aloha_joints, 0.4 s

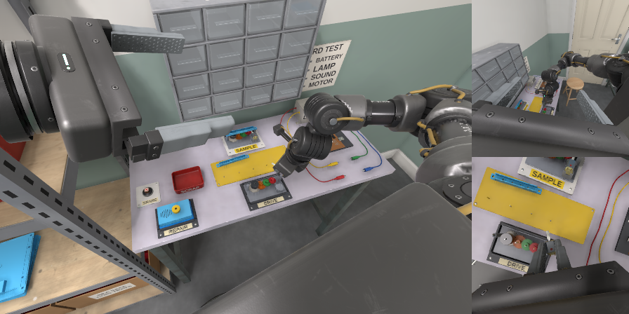R joints 55 63 -73 128 -75 -40 -58, 431 -362 67, 38 0 -93, 37 -91 16, 19. L joints 103 20 -57 140 -53 -16 -59, 321 -92 526, 11 -95 -30, -96 -3 -27, 110. Torso joints 725. Camera 117 -35 661, 55 -29 -78, -46 -89 0
[1.796, 0.341, -0.988, 2.442, -0.917, -0.273, -1.035, 1.00, 0.963, 1.095, -1.279, 2.236, -1.307, -0.706, -1.013, 0.17, 0.725]

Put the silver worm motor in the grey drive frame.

[1.795, 0.343, -0.988, 2.444, -0.917, -0.272, -1.036, 1.00, 1.339, 0.878, -1.829, 2.342, -1.485, -0.771, -0.093, 0.00, 0.725]
